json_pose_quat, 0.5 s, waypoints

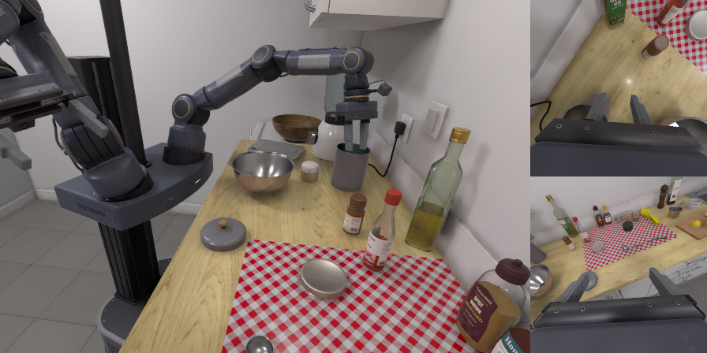R 295 -401 280, 83 7 -55, 2 -100 -9, 110. L 678 136 178, 19 -17 -97, -66 -76 0, 43. Camera 719 -640 430, -34 83 -44, 92 40 5
{"right": {"position": [0.295, -0.401, 0.280], "rotation": [0.046, -0.880, 0.014, -0.473], "gripper": 0.110}, "left": {"position": [0.678, 0.136, 0.178], "rotation": [0.046, 0.929, -0.347, 0.121], "gripper": 0.043}}

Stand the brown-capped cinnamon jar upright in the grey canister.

{"right": {"position": [0.295, -0.402, 0.280]}, "left": {"position": [0.707, -0.001, 0.159], "rotation": [0.071, 0.920, -0.335, 0.192]}}
